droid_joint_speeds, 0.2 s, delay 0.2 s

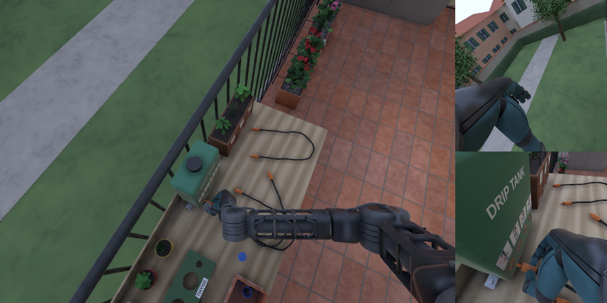R joints 19 29 -74 104 -3 -71 137, 379 -14 39, 14 56 -82, 66 -67 -35, 1, tips 18 34 107, 19 55 110, 7 45 63, -10 43 56. L joints -17 130 43 90 113 -74 27, 536 342 717, 0 0 -100, -100 0 0, 96, tips 15 12 123, 21 -106 124, 4 -106 125, -13 -107 122. Torso joints 559. Base. Head -19 66. Camera 216 -19 851, 39 -13 -91, -32 -95 0

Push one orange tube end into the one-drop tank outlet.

[0.02, -0.05, 0.01, -0.05, 0.01, 0.00, -0.02, 1.00, 0.000, 0.000, 0.000, 0.000, 0.000, 0.000, 0.000, 0.000, 0.000, 0.000, 0.000, 0.000, 0.00, 0.00, 0.00, 0.00, 0.00, 0.00, 0.00, 0.00, 0.000, 0.000, 0.000, 0.000, 0.000, 0.000, 0.000, 0.000, 0.000, 0.000, 0.000, 0.000, 0.000, 0.000, 0.000, 0.00, 0.00, 0.00]
